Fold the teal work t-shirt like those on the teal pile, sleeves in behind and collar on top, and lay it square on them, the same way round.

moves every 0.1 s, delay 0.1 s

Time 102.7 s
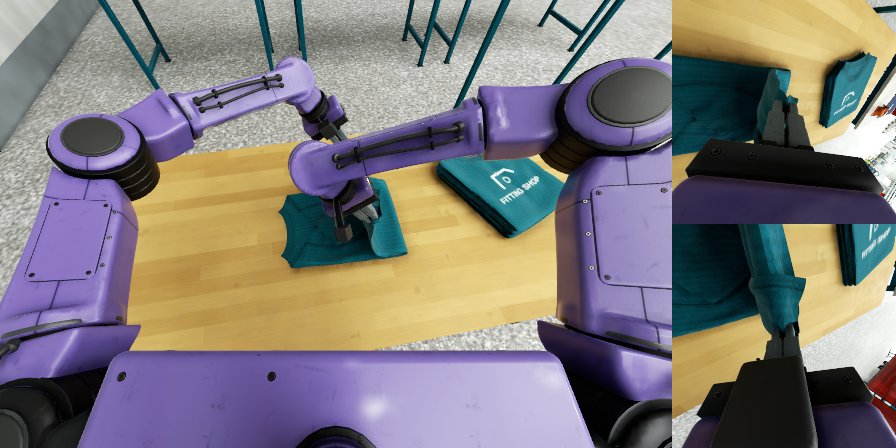C560 R522621323551585512583447519006e571544303 L510621378551585512583448519008e428562308 E500560

R517500496500505499500 L527500498500505499500 B500500518
R516500496500505499500 L525500498500505499500 B500500516
R515500496500505500500e514499497 L524500497500504500500 B500500515
R515500496500504500500 L523500497500504500500 B500500514
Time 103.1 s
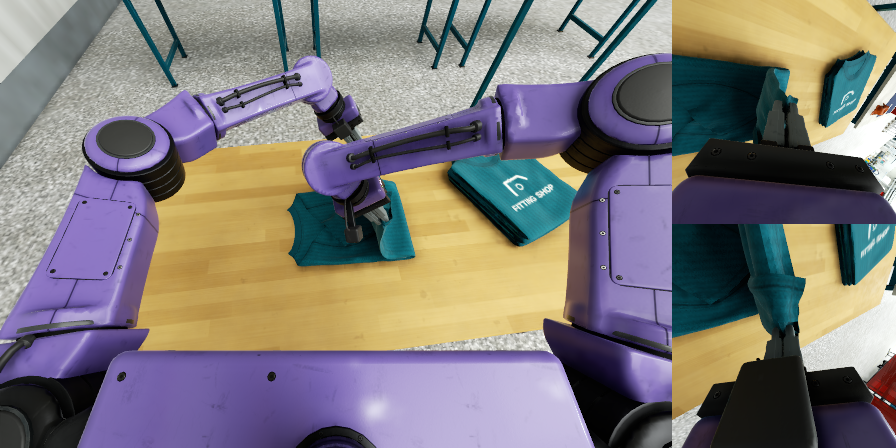C560 R528621322552585509584447514006e575543302 L519621378552585509584447514008e436564309 E500560

R514500496500504500500 L522500497500503500500 B500500513
R513500496500503500500 L519500497500503500500 B500500511
R511499496500503500500 L517499497500503500500 B500500510
R510499496500503500500 L516499497500503500500 B500500509
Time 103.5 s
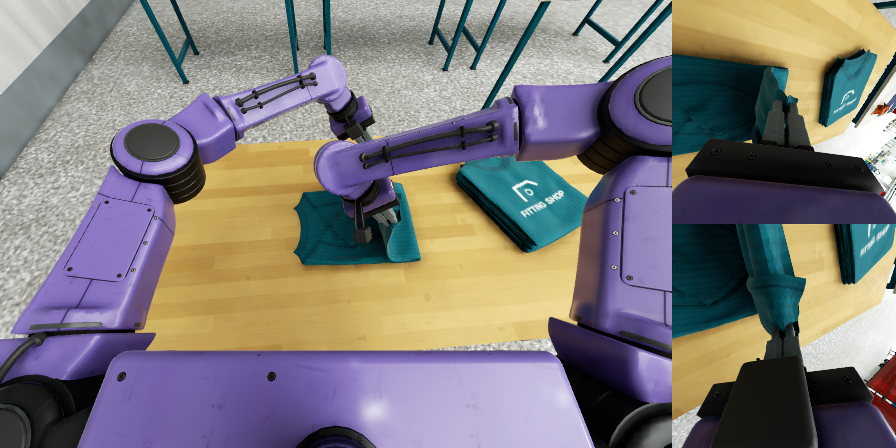C560 R532621320552585507584447510006e579542301 L525621377552585506584447511008e443565309 E500560

R509499497500503500500 L514499498501503500500 B500500508
R508500497 L512500498 B500500505
R507500497499502500500 L511500498500502500500 B500500504
R506500498 L509500498
